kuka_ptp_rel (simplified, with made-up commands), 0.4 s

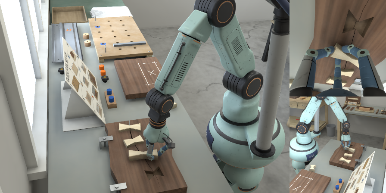R joints -36 19 124 -11 29 36, 304 235 63, 2 1 -100, 99 15 2, 24, tips 0 -18 145, 18 10 146, -19 11 146. Torso joints 269. Base. Camera 297 1058 916, 5 -81 -58, -100 -9 3

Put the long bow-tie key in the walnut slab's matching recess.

PTP_REL {A1 0.97, A2 2.45, A3 -2.77, A4 3.82, A5 3.37, A6 -4.52}
GRIP(9.0)
